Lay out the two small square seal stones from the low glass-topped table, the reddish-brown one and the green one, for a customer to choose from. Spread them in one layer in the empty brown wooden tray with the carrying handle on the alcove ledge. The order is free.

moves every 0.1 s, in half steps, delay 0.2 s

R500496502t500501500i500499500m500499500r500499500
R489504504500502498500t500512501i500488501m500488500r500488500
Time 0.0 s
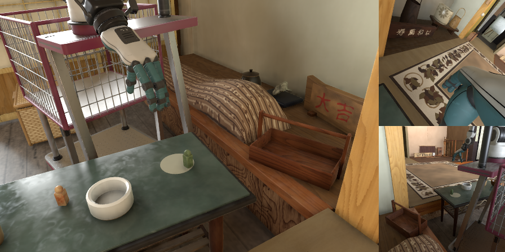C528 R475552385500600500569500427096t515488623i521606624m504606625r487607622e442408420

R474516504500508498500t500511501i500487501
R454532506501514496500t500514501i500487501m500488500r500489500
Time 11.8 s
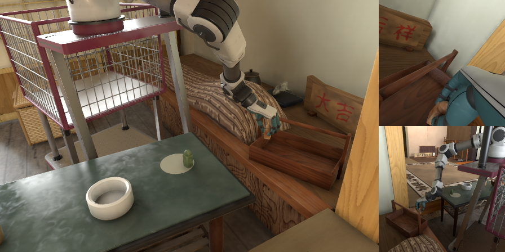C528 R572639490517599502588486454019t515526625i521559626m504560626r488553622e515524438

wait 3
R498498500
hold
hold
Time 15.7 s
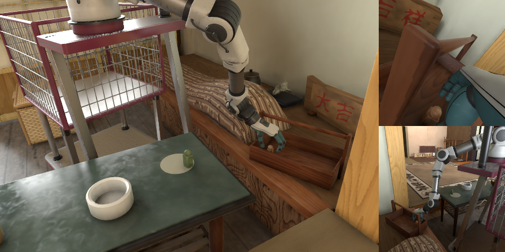C528 R577659495516599501588486454055t515512624i521581625m504582625r488582622e523528465

R474426478
R462426469500500500500e502434447
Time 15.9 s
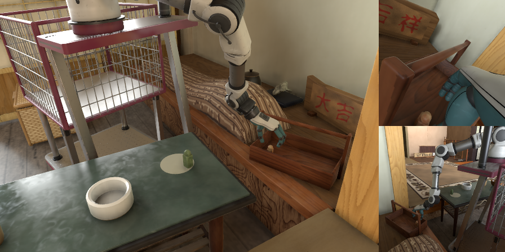C528 R575651494516599501588486454055t515512624i521582625m504582625r488582622e524520461

R448434457502502500500e494442437
R439444451504504501500e487450433
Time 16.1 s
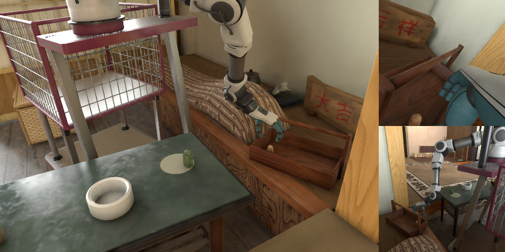C528 R571643490516599501588486454056t515512624i521582625m504582625r488582622e525513456

R434450446504504499500
R431452443506504499500
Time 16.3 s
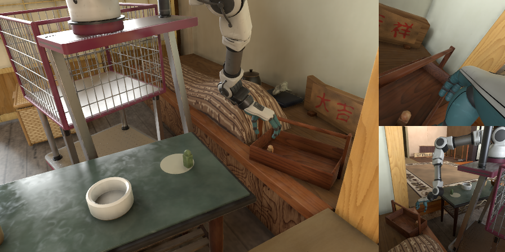C528 R565637485516599502587487452056t515512624i521582625m504582625r488582622e524507449

R427456442506506501500
R425456442506506501500
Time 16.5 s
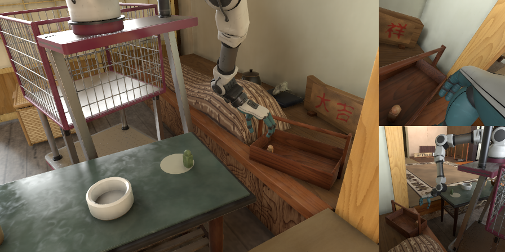C528 R558632479517598504586488451056t515512624i521582625m504582625r488582622e521503441

R425458442506506499500e460466425
R428458440506506499500e456468424
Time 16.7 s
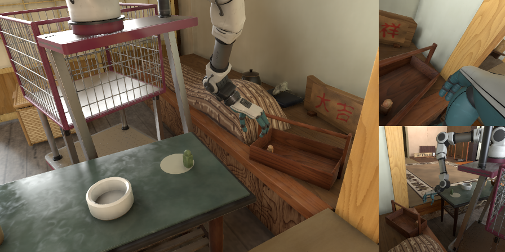C528 R549628473516598506585489449056t515512624i521582625m504582625r488582622e518498434

R422460439508506502500e451464427
R423458441508506502500e450462431
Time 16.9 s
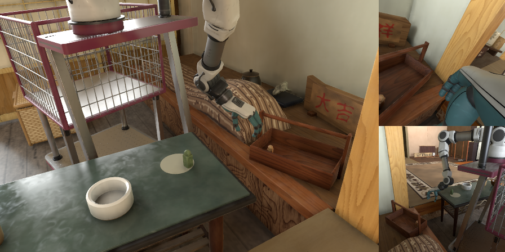C528 R541623466517598508584490446056t515512624i521582625m504582625r488582622e513495426

R422458439506506501500
R420458436506506499500
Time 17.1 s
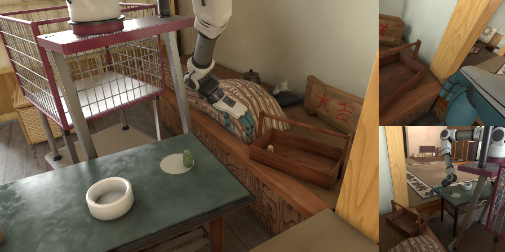C528 R533619460517598511583492444056t515512624i521582625m504582625r488582622e508491419

R422462439508506500500
R420462438508506500500
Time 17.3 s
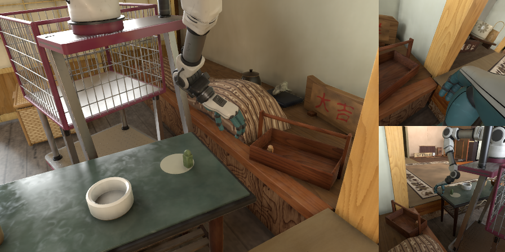C528 R525615453517598513581493442056t515512624i521582625m504582625r488582622e501486411

R420464438506506501500
R414466437506506501500
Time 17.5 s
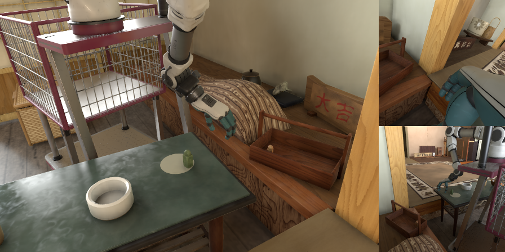C528 R516611447518597515580495440056t515512624i521582625m504582625r488582622e494482405

R413478439506506499500
R416490444506506499500
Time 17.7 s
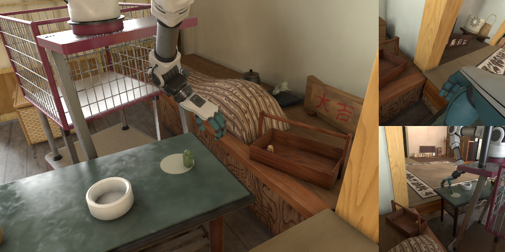C528 R507607440518597517579497438056t515512624i521582625m504582625r488582622e485478399

R427502452506506501500
R439510463506504501500
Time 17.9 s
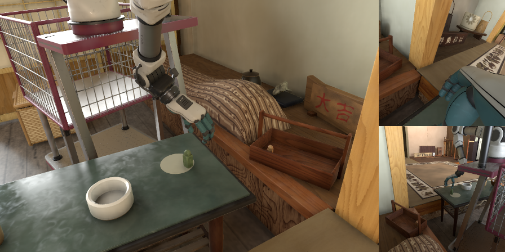C528 R498606434518596519577498437056t515512624i521582625m504582625r488582622e476476393

R458512476
R473510485502502500500
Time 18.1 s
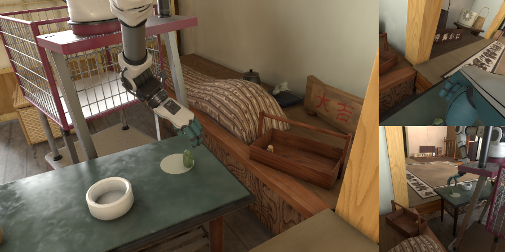C528 R491607430518596521576499435056t515512624i521582625m504582625r488582622e469476390

R485504493
hold
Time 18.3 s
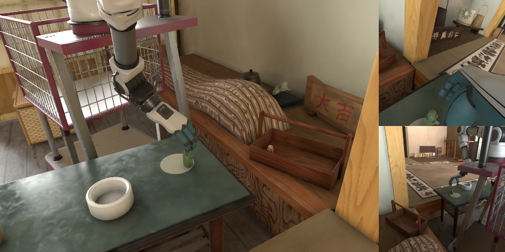C528 R488609428519596522576500435056t515512624i521582625m504582625r488582622e466477388

hold
hold
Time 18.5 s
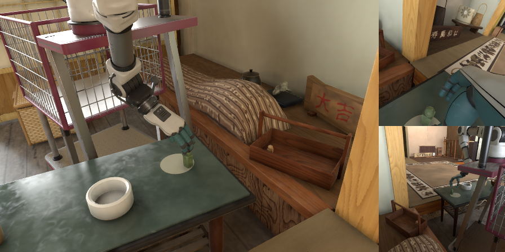C528 R487609427519596522576500435056t515512624i521582625m504582625r488582622e465477388

hold
hold
R503498503
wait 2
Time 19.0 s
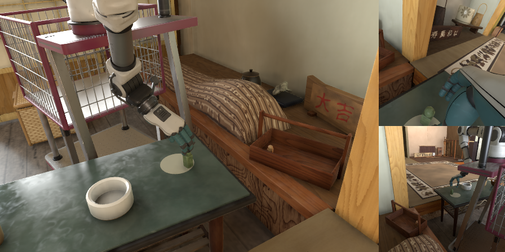C528 R487609427518596522576500435056t515512624i521582625m504582625r488582622e466477388

hold
R506512501500510500500t500506500i500495500m500495500r500495500
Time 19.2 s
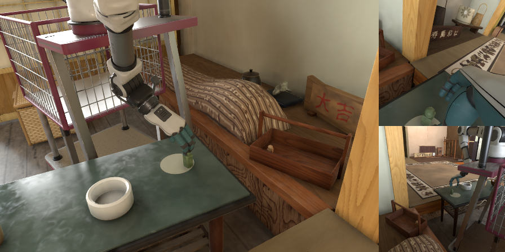C528 R488609427518596522576500435056t515512624i521582625m504582625r488582622e466477388

R512528501498518500500
R514538503498522500500i500495500m500495500r500495500
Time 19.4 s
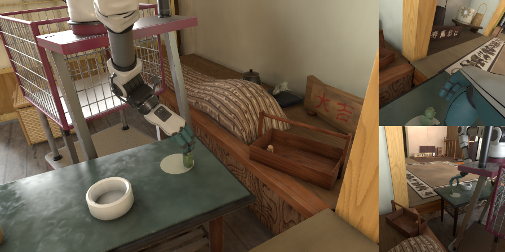C528 R488610427519596521574500433054t515512624i521581625m504581625r488581622e466479388

R513538507500522500500t500504500i500495500m500495500r500495500
R510536509500516500500t500504500i500495500m500495500r500495500
